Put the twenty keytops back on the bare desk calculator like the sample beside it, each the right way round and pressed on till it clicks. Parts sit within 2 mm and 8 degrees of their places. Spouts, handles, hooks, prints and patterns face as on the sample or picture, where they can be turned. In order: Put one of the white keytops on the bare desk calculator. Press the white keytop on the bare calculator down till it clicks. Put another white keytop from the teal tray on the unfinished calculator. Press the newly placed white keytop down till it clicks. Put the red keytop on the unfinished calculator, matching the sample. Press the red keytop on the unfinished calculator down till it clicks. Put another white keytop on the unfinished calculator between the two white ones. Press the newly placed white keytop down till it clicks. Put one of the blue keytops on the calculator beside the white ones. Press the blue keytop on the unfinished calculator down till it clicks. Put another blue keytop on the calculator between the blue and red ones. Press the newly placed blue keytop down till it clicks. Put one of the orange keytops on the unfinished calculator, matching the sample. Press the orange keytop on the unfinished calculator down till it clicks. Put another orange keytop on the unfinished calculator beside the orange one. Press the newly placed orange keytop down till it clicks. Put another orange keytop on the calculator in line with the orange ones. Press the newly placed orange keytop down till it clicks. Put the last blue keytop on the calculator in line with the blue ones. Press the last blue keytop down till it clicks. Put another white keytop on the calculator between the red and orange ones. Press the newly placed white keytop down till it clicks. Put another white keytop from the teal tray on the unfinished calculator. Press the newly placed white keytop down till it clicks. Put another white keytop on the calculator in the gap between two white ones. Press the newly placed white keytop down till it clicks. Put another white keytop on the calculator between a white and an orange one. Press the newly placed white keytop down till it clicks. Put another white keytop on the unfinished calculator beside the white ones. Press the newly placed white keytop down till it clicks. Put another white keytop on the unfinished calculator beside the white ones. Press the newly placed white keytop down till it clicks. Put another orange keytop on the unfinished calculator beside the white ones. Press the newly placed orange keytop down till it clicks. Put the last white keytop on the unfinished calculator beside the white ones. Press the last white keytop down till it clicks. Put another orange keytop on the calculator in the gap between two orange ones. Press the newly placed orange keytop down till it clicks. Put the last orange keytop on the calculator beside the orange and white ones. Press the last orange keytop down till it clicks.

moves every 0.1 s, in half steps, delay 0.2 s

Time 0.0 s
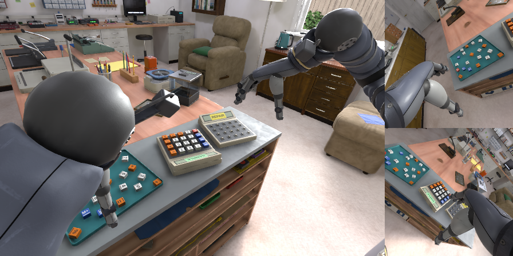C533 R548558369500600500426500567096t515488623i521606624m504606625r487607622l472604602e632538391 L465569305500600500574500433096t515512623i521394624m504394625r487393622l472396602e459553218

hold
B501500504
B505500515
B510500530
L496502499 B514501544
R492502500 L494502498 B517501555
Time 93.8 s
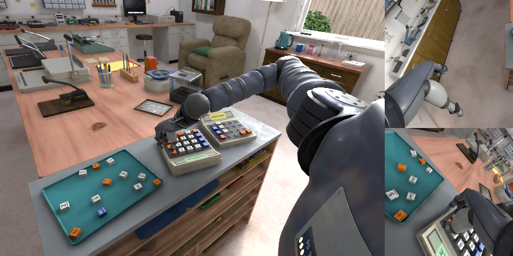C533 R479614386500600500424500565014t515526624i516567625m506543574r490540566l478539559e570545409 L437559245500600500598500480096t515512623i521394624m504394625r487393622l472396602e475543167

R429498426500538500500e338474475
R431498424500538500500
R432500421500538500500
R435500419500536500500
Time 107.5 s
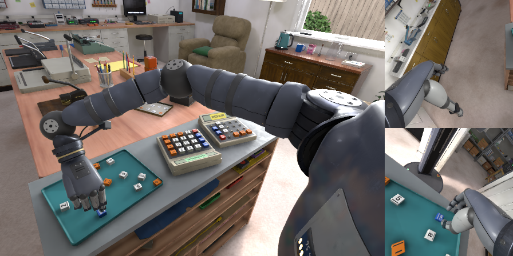C533 R446618338500600500567500426014t515526625i515567625m506544575r490540567l479539559e496545375 L437559245500600500598500480096t515512623i521394624m504394625r487393622l472396602e475543167

R499512502
R499526502
R500534500
R500534500
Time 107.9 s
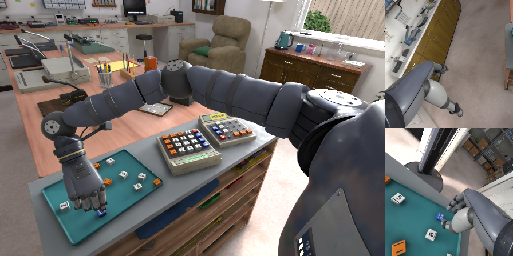C533 R446621338500600500567500426014t515526625i515567625m506544575r490540567l479539559e496546375 L437559245500600500598500480096t515512623i521394624m504394625r487393622l472396602e475544167

R502528501
R502520501t500505500i500496500
R500510500t500506500i500495500
R500504500t500506500i500495500
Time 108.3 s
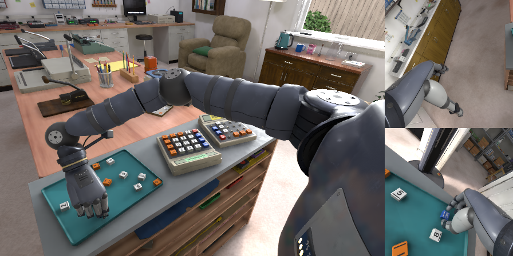C533 R446627338500600500567500426013t515527625i515567625m506544575r490540567l479539559e495550374 L437559245500600500598500480096t515512623i521394624m504394625r487393622l472396602e475544167

R500502500t500505500i500494500
R500500500t501504499i501496499m500500499r500500499
R500498500t501509497i502491497m500500497r500500497l500500498e499490497
R500492500t501514495i502486495
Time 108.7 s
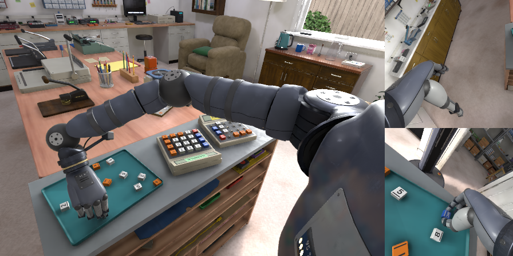C533 R446628338500600500567500426008t515531625i515563626m506544574r490540566l479539559e495550374 L437559245500600500598500480096t515512623i521394624m504394625r487393622l472396602e475544167

R500478500502508501500i502486495m500500497r500500497l500500497
R501466503500520500500t501515495i502486495m500500497r500500497
R509454511500528500500m500500497r500500497l501501498
R521450525500532500500m500500497r500500497l501501498
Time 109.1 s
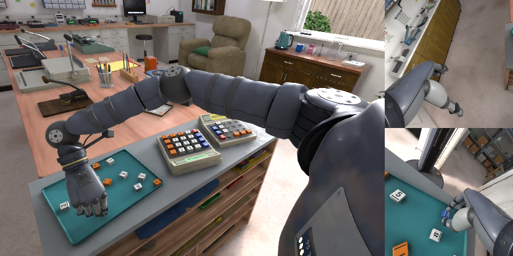C533 R446624338500600500562500421006t515532624i515562625m507544571r490540563l479539556e497547376 L437559245500600500598500480096t515512623i521394624m504394625r487393622l472396602e475543167

R539456550500534500500e566464571
R553468571498536499500m500500497r500500497l500500498e583470578
R561484582498536499500e594480575
R563496582500536500500m500500497r500501497l500500498
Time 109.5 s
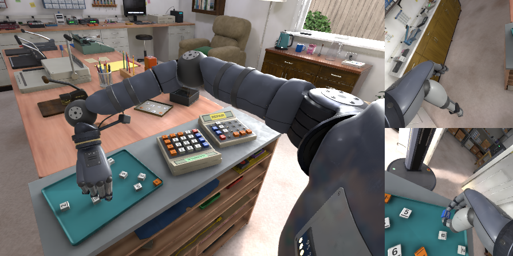C533 R455614350500600500536500407006t515532624i515562625m507544567r490540559l479540554e510540390 L437559245500600500598500480096t515512623i521394624m504394625r487393622l472396602e475543167

R563500580500534500500
R561498580500534500500m500500497l500501498
R563500580501536498500e596502540
R563500582501536498500m500501498r499501499e597502532
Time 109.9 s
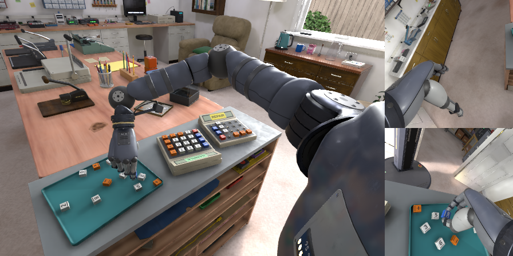C533 R469614368500600500511500401006t515532624i515562625m507544564r490541557l479541552e532539404 L437559245500600500598500480096t515512623i521394624m504394625r487393622l472396602e475544167

R561500582500534500500e599504524
R561500580500534500500
R561498580500534500500r500502499l500501500
R563500582501534498500
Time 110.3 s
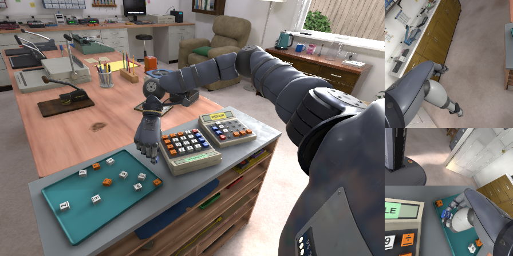C533 R481614383500600500487500401007t515532624i515562625m507545563r490542556l478541551e554541409 L437559245500600500598500480096t515512623i521394624m504394625r487393622l472396602e475543167

R563500580501536498500
R561500580500536500500
R561500580500534500500
R561500582501534498500
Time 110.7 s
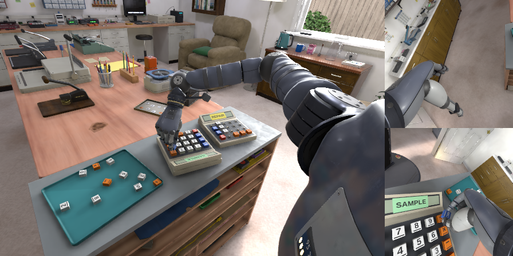C533 R496614403500600500458499409007t515532624i515562625m507545563r490543556l478542551e574545409 L437559245500600500598500480096t515512623i521394624m504394625r487393622l472396602e475543167

R561498582503534499500
R561500580502536501500
R561500580500536500500e551518482
R563500580500534500500e543520484
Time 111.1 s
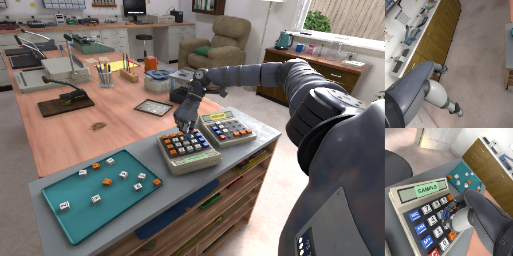C533 R509614420500600500436500423007t515532624i515562625m507545563r490543556l478542551e588548406 L437559245500600500598500480096t515512623i521394624m504394625r487393622l472396602e475543167

R561500580500534500500
R561500580501534498500
R561500580501536498500
R558500577503534499500
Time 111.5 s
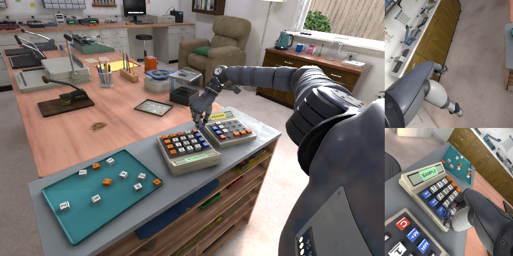C533 R521614436500600500420500440007t515532624i515562625m507545563r490543556l478542551e596551403 L437559245500600500598500480096t515512623i521394624m504394625r487393622l472396602e475543167

R545500558502530501500
R527500535500522500500
R512500516500512500500
hold
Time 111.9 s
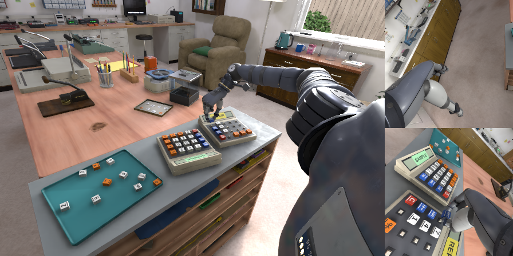C533 R531614449500600500408500460007t515532624i515562625m507545563r490543556l478542551e599552401 L437559245500600500598500480096t515512623i521394624m504394625r487393622l472396602e475543167

hold
hold
R496512499505502491500
R494524498508504481500
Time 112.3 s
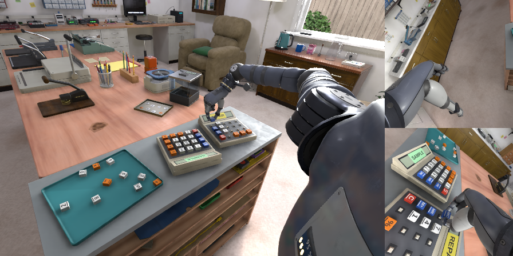C533 R531614449500600500408500460007t515532624i515562625m507545563r490543556l478542551e599552401 L437559245500600500598500480096t515512623i521394624m504394625r487393622l472396602e475543167

R495526496509504478500
R495520496508502481500
R496514499505502489500
R498512499t502511497i502489497
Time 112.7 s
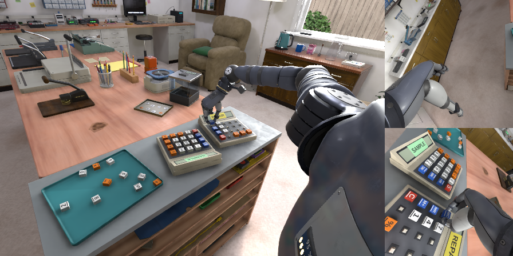C533 R531619449514599506408515463007t515532624i515562625m507545563r490543556l478542551e597549402 L437559245500600500598500480096t515512623i521394624m504394625r487393622l472396602e475543167

R500510500t501504499i501496499
Rt500499500i500501500
Rt499498500i499502500
R501496498499500502500t500497500i500503500
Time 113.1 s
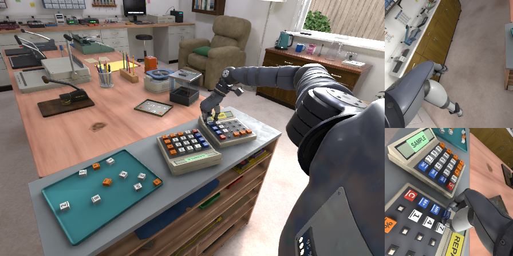C533 R531621449516599506408517464009t515531624i516564626m507545563r490543556l478542551e596549403 L437559245500600500598500480096t515512623i521394624m504394625r487393622l472396602e475543167

R503488499496500511500t500497500
R502482501492498520500i500502500
R495482503490500524500m500499502r500499501l500499501e508516496
R485486502490500524500t500496500i500503500m500499505r500499502l500500503e504522495
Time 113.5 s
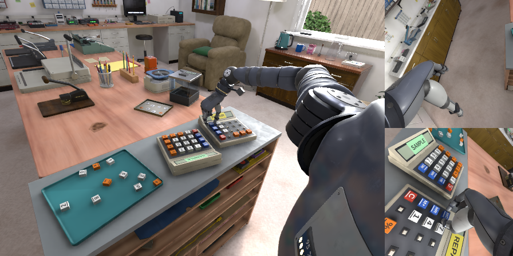C533 R531619449508600504408509463013t515528624i516566626m507545563r490543556l478542551e598550402 L437559245500600500598500480096t515512623i521394624m504394625r487393622l472396602e475543167

R476490495492500520500t500488500i500511500m500498507r500498506l500499504e498516499
R474492490492500519500i500511500m500499507r500499504l501498506
R478496489494500513500m499500506r500498506
R483500493m499500504r500499505l500499502
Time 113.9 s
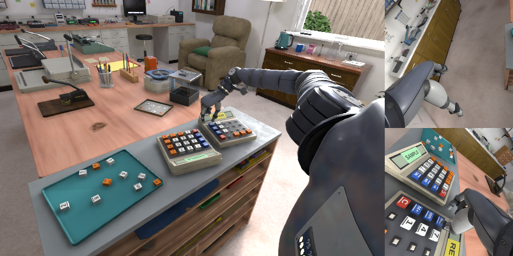C533 R525616447491599496408490463027t515518624i515577626m507543570r490541561l478540556e598554401 L437559245500600500598500480096t515512623i521394624m504394625r487393622l472396602e475543167

R490510497499500502500m500500503l500500502
R498520499t500499500
R500528500r500500501
R503536499
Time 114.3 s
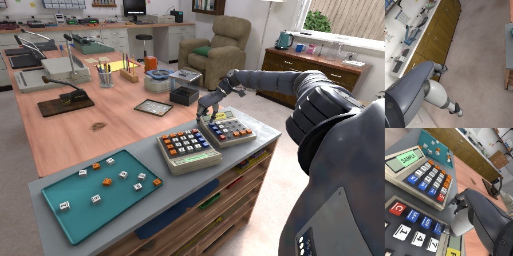C533 R523617447489599496408488463030t515515624i515578626m506543574r490540565l478540558e597554402 L437559245500600500598500480096t515512623i521394624m504394625r487393622l472396602e475543167

R504540501l501499501
hold
R505524504
R506508502497500501500t501504501i500496500
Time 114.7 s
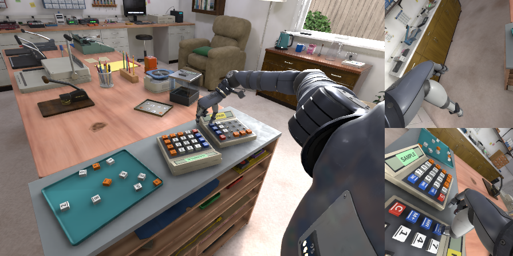C533 R523618446491600497407490463031t515514623i515578626m507543574r490540566l479539560e596553402 L437559244500600501598500480096t515512623i521394624m504394625r487393622l472396602e475543167

R502492501500500492500t500511501i500489500
R497478497505500483500t500501501i500498500
R485472489506500487500t500506500i500494499m500500499r500500499l500500499
R473480479t501512498i501489498m500500497r500500497l500500497
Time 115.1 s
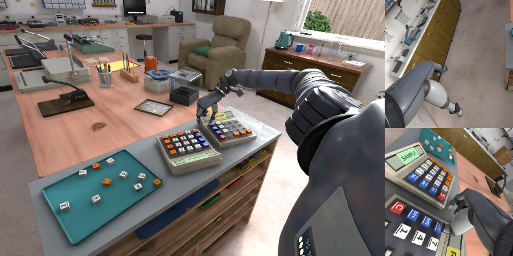C533 R523616447498600499407498463021t515521624i515571626m507543574r490540566l479539560e596552402 L437559245500600500598500480096t515512623i521394624m504394625r487393622l472396602e475543167

R450492464t500504500i500495500m500501500r500500501l500501500
R429500451t500503500r500500501l500500501
R417500443t500501500i500499500m500500501r500500501l500500501
R416500441500502500500t499500500i499501500m500500501r500500501l500500501
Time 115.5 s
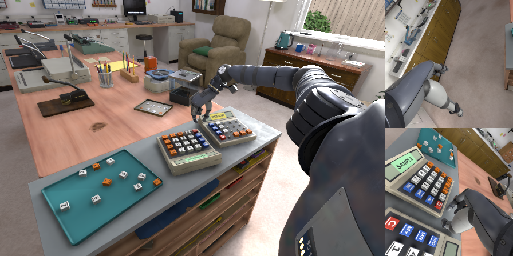C533 R513614439500600500407500463013t515527624i516566625m507544573r490540566l479539559e594550404 L437559245500600500598500480096t515512623i521394624m504394625r487393622l472396602e475543167

R418500441
R417500443
R417500443t500499500
R418500441500502500500
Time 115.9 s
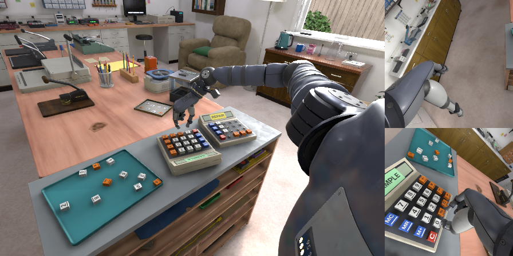C533 R495614427500600500407500464013t515527624i515567625m507544574r490540567l478539560e585547407 L437559245500600500598500480096t515512623i521394624m504394625r487393622l472396602e475543167

R418498441
R418500441
R417500443
R417500443
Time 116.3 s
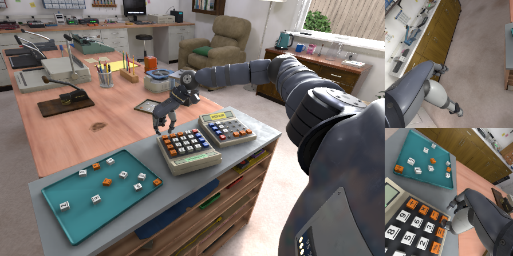C533 R477614414501600500406501465014t515526624i515567625m507544574r490540567l478539560e572545409 L437559245500600500598500480096t515512623i521394624m504394625r487393622l472396602e475543167

R417500443499502502500e423482499 Le498500499
R417498443e420482494
R417498443e415486491
R420500442e419486485
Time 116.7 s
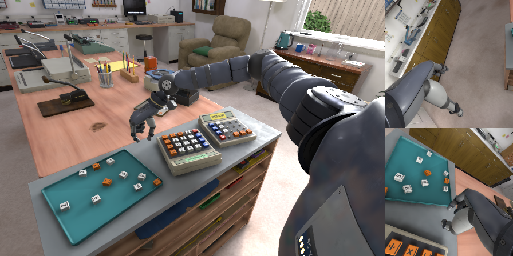C533 R456614400500600500406500465014t515526624i515567625m507544574r490540567l478539560e555541409 L437560245500600500598500480096t515512623i521394624m504394625r487393622l472396602e475543167

R417500443502502501500
R417500443
R418502441
R417506443
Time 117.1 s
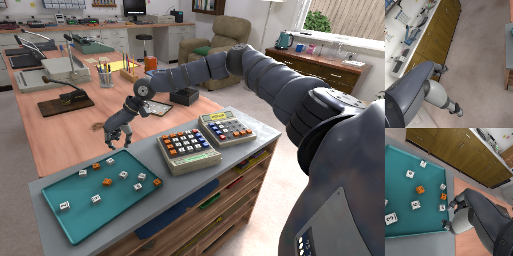C533 R438614388501600500406501466014t515526624i515567625m507544574r490540567l478539560e536539405 L437559245500600500598500480096t515512623i521394624m504394625r487393622l472396602e475544167

R417510443499502502500
R423516445
R442516459e439506460
R464514474e460504473 Le503494499
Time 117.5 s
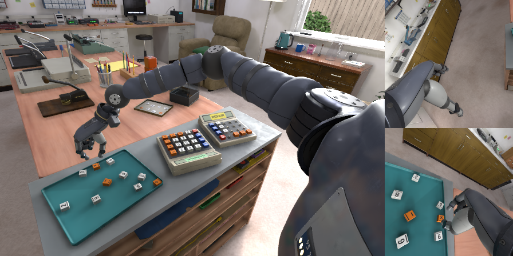C533 R421617376500600500406500467014t515526624i515567625m507544574r490540567l478539560e518541396 L437559245500600500598500480096t515512623i521394624m504394625r487393622l472396602e475544167

R485508489
hold
hold
hold
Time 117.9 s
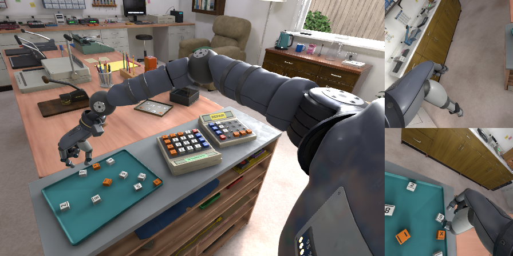C533 R418618374500600500406500467014t515526624i515567625m507544574r490540567l478539560e513541393 L437559245500600500598500480096t515512623i521394624m504394625r487393622l472396602e475543167

R499512502
R501524503500502500500
R504534501
R502534501
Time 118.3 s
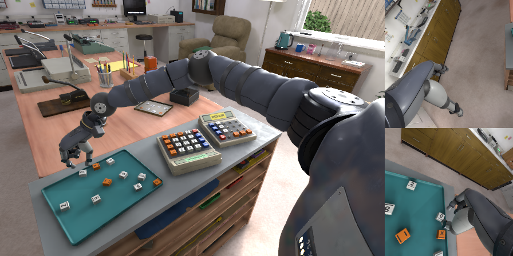C533 R418622374500600500405500468014t515526624i515567625m507544574r490540567l478539560e513543393 L437559245500600500598500480096t515512623i521394624m504394625r487393622l472396602e475543167

R500528500
R500518500t500503500i500496500
R500510500t500504500
R500504500i500495500
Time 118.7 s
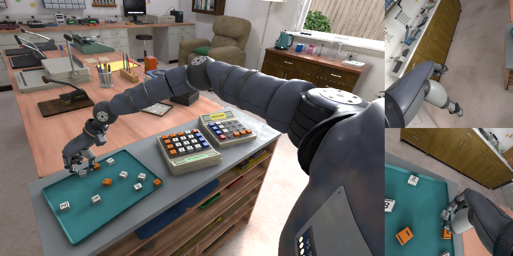C533 R418627374500600500405500468013t515527624i515567625m507544574r490540567l478539560e512546392 L437559245500600500598500480096t515512623i521394624m504394625r487393622l472396602e475543167

R500502500t500503500i500495500
Rt500503500i501495500
R500496500i501496498r500500499l501500499
R502492501500502500500t501509498i502491497m500500497r500500497l501500497
R502480501500508500500t502514495i502487495
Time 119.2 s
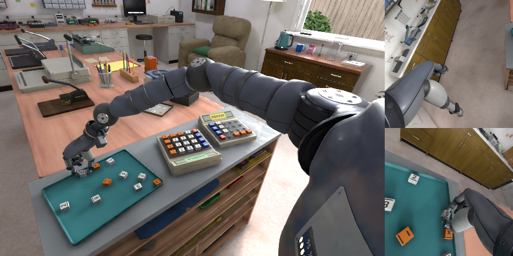C533 R418627374500600500405500468008t515529624i516562626m507544574r490540567l479539560e512547392 L437559245500600500598500480096t515512623i521394624m504394625r487393622l472396602e475543167

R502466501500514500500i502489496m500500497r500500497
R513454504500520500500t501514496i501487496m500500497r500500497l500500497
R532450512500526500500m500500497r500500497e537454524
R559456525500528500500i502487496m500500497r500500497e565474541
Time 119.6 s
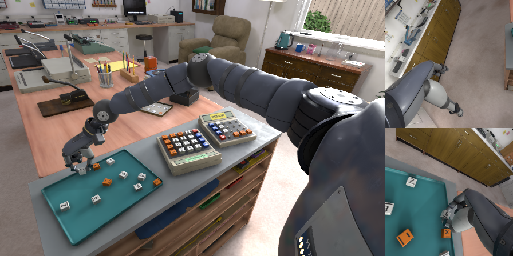C533 R419622374500600500403500475007t515531624i516561625m507544571r490540563l479539557e514540393 L437559245500600500598500480096t515512623i521394624m504394625r487393622l472396602e475543167

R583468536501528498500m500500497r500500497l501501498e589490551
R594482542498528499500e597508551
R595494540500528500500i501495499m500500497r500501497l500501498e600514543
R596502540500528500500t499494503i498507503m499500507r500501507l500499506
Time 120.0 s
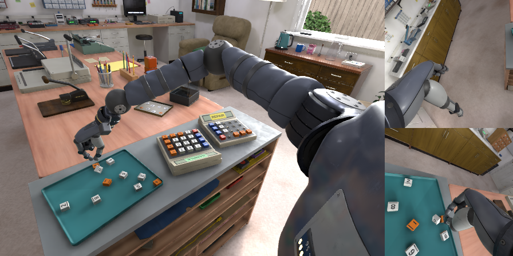C533 R433614380500600501400500495000t516540622i517552622m507544567r490540560l479540554e531537403 L437559245500600500598500480096t515512623i521394624m504394625r487393622l472396602e475543167

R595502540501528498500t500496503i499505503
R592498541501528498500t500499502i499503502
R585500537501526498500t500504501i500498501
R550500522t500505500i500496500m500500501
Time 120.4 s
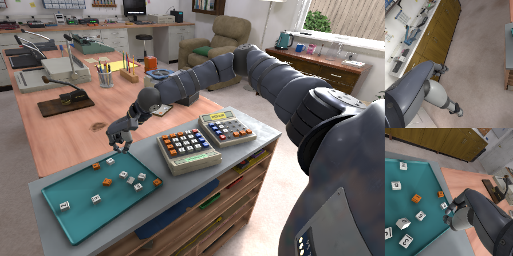C533 R453614389500600500401500516000t515536624i516557625m506544573r491540565l479539559e553540409 L437559245500600500598500480096t515512623i521394624m504394625r487393622l472396602e475543167

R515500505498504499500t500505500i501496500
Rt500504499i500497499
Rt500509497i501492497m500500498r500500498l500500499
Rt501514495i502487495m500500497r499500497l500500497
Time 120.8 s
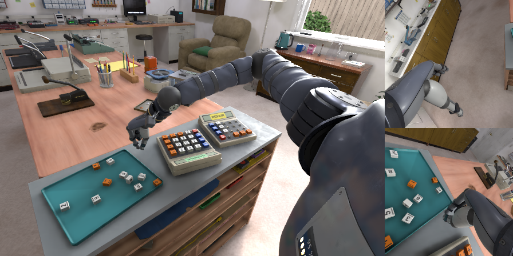C533 R462614392500600500403500526000t515541625i517554626m506544574r491541566l479539559e560542410 L437559245500600500598500480096t515512623i521394624m504394625r487393622l472396602e475543167

Rt500507498i501493498m500500497l501500497
R501496498498496499500t501504499i501496499
R499486497496490501500t501495500i500503500m500500501r500500501l501500501
R498480493493482502500t500486500i499512500m500500502r500500502l500500502
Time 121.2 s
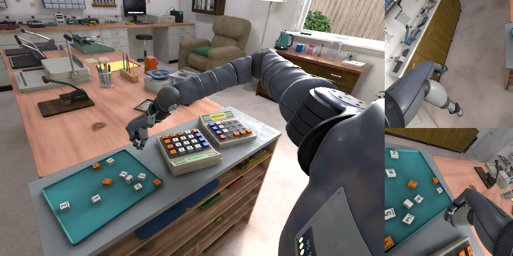C533 R462614392500600499403500524000t515542624i516553626m506544571r490540563l479539557e560542410 L437559245500600500598500480096t515512623i521394624m504394625r487393622l472396602e475543167

R495482488491474501500t500484500i498515500m500500503
R494484486489470501500r500500502l500500502
R492488485490470499500
R493490483490470499500
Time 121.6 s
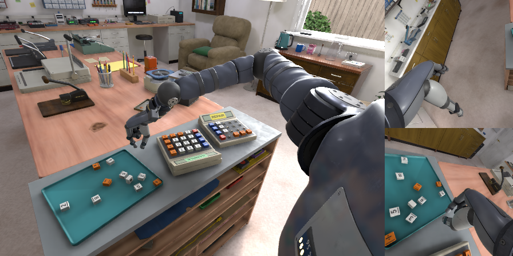C533 R462610390500600494401500510010t515529624i515564625m506544574r490540565l479539559e561542410 L437559245500600500598500480096t515512623i521394624m504394625r487393622l472396602e475543167

R493492483490470499500
R493494483490470499500
R493496483490468497500
R493498483490468497500
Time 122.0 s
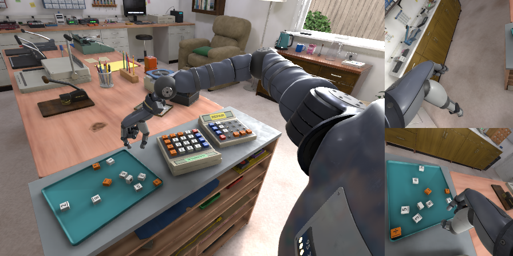C533 R460608386503599486401501485016t515525624i515568626m506544574r490540566l479539560e558541410 L437559245500600500598500480096t515512623i521394624m504394625r487393622l472396602e475543167

R493500483489470496500
R493502483489470496500
R493504483491470495500
R493506483491470495500e454502492
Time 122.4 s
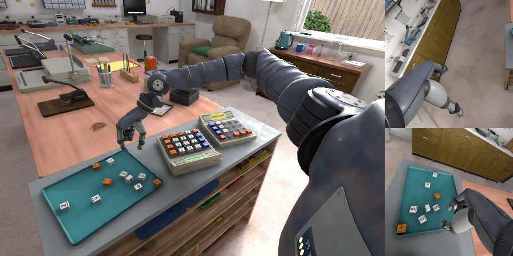C533 R458608382510597480407502462016t515525624i515568626m506544574r490540566l479539560e552542409 L437559245500600500598500480096t515512623i521394624m504394625r487393622l472396602e475543167

R491508482491470495500e453500490
R491510482492470493500
R491512481492470493500
R491514481492470493500
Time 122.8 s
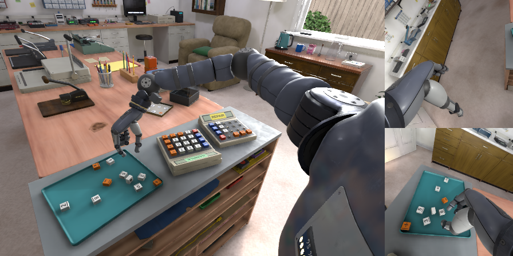C533 R457609379517596477417502445016t515525624i515568626m506544574r490540566l479539560e542542407 L437560245500600500598500480096t515512623i521394624m504394625r487393622l472396602e475543167

R493516483492470493500
R493518481494470492500
R491520481494470492500
R491524481495468490500
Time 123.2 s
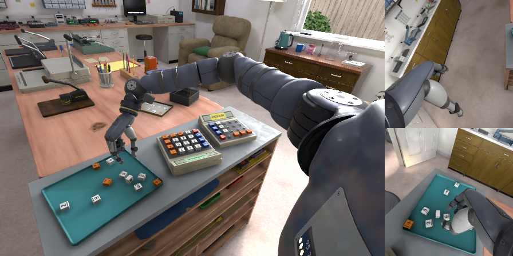C533 R456613374529593477434502425016t515525624i515568626m506544574r490540566l479539560e530546403 L437559245500600500598500480096t515512623i521394624m504394625r487393622l472396602e475543167

R491526482495470490500
R491526482497472491500
R495526488498476493500
R500524492499484496500
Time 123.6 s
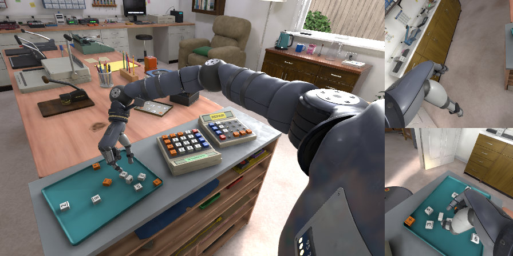C533 R454618370541589481452503412016t515525624i515568626m506544574r490540566l479539560e517551395 L437559245500600500598500480096t515512623i521394624m504394625r487393622l472396602e475543167

R506524495499492497500
R510524495
R511520497
R509516499
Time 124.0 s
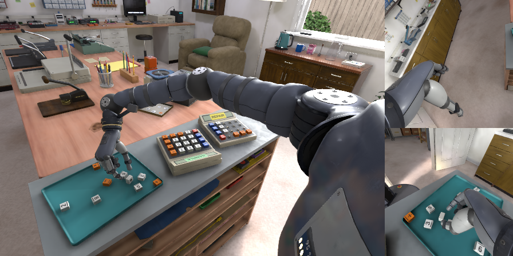C533 R455623369544588483460503409016t515525624i515568626m506544574r490540566l479539560e513555392 L437559245500600500598500480096t515512623i521394624m504394625r487393622l472396602e475543167

R507514498
R505510497t500506500i500495500
R504506499
R503504499i500495500
